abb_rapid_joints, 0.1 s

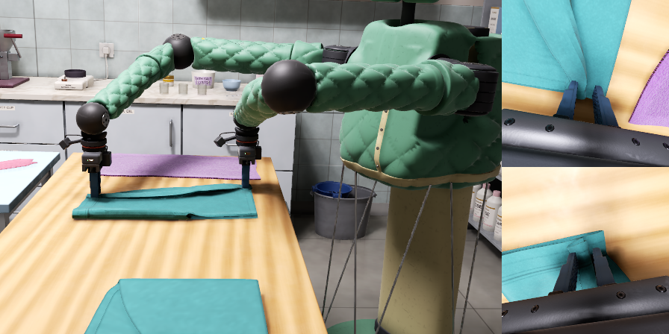R joints 95 49 -111 88 94 -73 68, 860 -359 826, 0 0 -100, -50 -87 0, 24. L joints 94 -1 -108 116 86 -72 88, 432 -245 822, 0 1 -100, -50 -87 0, 24. Torso joints 615. Base. Camera 1383 1184 1375, -54 -79 -28, -83 55 4
T_ROB_R: MoveAbsJ [95.3,48.6,-111.0,88.4,93.8,-72.8,68.5], vmax, fine, tool0;
T_ROB_R: g_MoveTo 24.0;
T_ROB_L: MoveAbsJ [94.4,-1.4,-108.0,116.3,85.5,-72.1,87.6], vmax, fine, tool0;
T_ROB_L: g_MoveTo 24.0;
Set_torso [614.6];
Set_base [0.0,0.0,0.0];

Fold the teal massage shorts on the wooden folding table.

T_ROB_R: MoveAbsJ [95.7,49.9,-111.4,89.2,93.8,-72.8,67.9], vmax, fine, tool0;
T_ROB_R: g_MoveTo 23.9;
T_ROB_L: MoveAbsJ [94.2,-2.9,-107.5,115.5,85.7,-72.4,88.4], vmax, fine, tool0;
Set_torso [613.7];
